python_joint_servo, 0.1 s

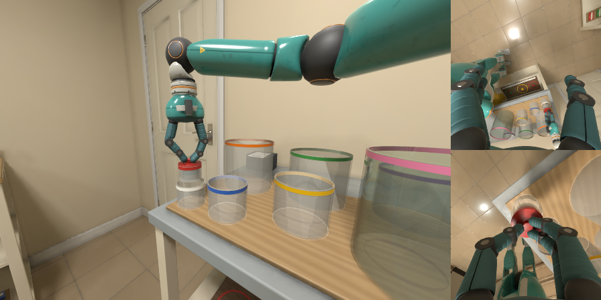R joints 92 52 -66 79 -88 97 -33, 544 -191 999, -3 -1 -100, -18 -98 1, 6, tips 0 -12 144, 12 13 146, -12 10 146. L joints 134 79 -83 94 -55 113 44, 387 268 1271, 1 0 -100, 100 -8 1, 126, tips 0 75 145, 12 -74 147, -12 -74 147. Torso joints 474. Base. Head -35 10. Camera 184 -53 1083, 81 -56 -18, -57 -82 0
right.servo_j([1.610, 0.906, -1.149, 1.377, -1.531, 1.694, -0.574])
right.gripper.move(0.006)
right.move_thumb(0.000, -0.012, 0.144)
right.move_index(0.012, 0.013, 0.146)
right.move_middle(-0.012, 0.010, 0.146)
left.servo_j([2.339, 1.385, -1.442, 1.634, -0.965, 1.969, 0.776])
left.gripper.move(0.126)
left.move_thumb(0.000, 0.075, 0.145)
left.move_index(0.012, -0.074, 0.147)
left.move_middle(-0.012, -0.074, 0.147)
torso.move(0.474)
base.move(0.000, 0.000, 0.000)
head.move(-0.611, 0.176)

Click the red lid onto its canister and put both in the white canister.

right.servo_j([1.591, 0.902, -1.155, 1.378, -1.541, 1.676, -0.575])
right.gripper.move(0.000)
right.move_thumb(0.000, 0.002, 0.139)
right.move_index(0.012, 0.002, 0.142)
right.move_middle(-0.012, -0.001, 0.142)
